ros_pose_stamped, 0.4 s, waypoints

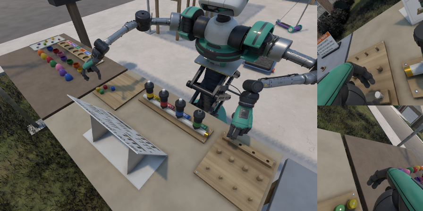R 691 -473 106, 0 -1 -100, 69 -72 1, 59, tips 15 10 125, 24 84 126, 7 84 125, -10 40 66, -22 39 59. L 481 332 70, 0 -1 -100, -94 -34 0, 32, tips 15 -24 124, 24 -70 125, 6 -71 126, -9 -40 66, -22 -39 59. Base. Camera 991 375 699, -48 -48 -73, -67 74 -3
right_pose: {position: {x: 0.6906, y: -0.4725, z: 0.1065}, orientation: {x: 0.929, y: 0.371, z: 0.000, w: 0.006}}
right_gripper: {position: 0.0592}
right_thumb: {thumb_x: 0.0153, thumb_y: 0.0096, thumb_z: 0.1247}
right_index: {index_x: 0.0238, index_y: 0.0837, index_z: 0.1256}
right_middle: {middle_x: 0.0067, middle_y: 0.0839, middle_z: 0.1251}
right_ring: {ring_x: -0.0100, ring_y: 0.0405, ring_z: 0.0659}
right_little: {little_x: -0.0216, little_y: 0.0394, little_z: 0.0594}
left_pose: {position: {x: 0.4806, y: 0.3319, z: 0.0704}, orientation: {x: 0.819, y: -0.574, z: 0.002, w: 0.003}}
left_gripper: {position: 0.0319}
left_thumb: {thumb_x: 0.0151, thumb_y: -0.0236, thumb_z: 0.1243}
left_index: {index_x: 0.0241, index_y: -0.0704, index_z: 0.1253}
left_middle: {middle_x: 0.0063, middle_y: -0.0707, middle_z: 0.1257}
left_ring: {ring_x: -0.0095, ring_y: -0.0398, ring_z: 0.0663}
left_little: {little_x: -0.0217, little_y: -0.0391, little_z: 0.0592}
base: {forward: 0.0000, left: 0.0000, turn_left: 0.000}

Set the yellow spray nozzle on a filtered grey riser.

right_pose: {position: {x: 0.6907, y: -0.4727, z: 0.1063}, orientation: {x: 0.929, y: 0.371, z: 0.000, w: 0.006}}
right_gripper: {position: 0.0593}
right_thumb: {thumb_x: 0.0156, thumb_y: 0.0092, thumb_z: 0.1246}
right_index: {index_x: 0.0241, index_y: 0.0840, index_z: 0.1256}
right_little: {little_x: -0.0216, little_y: 0.0395, little_z: 0.0593}
left_pose: {position: {x: 0.4800, y: 0.3311, z: 0.0468}, orientation: {x: 0.820, y: -0.573, z: 0.000, w: 0.004}}
left_gripper: {position: 0.0213}
left_thumb: {thumb_x: 0.0151, thumb_y: -0.0286, thumb_z: 0.1243}
left_index: {index_x: 0.0241, index_y: -0.0654, index_z: 0.1253}
left_middle: {middle_x: 0.0063, middle_y: -0.0647, middle_z: 0.1257}
left_ring: {ring_x: -0.0095, ring_y: -0.0398, ring_z: 0.0664}
left_little: {little_x: -0.0216, little_y: -0.0390, little_z: 0.0592}
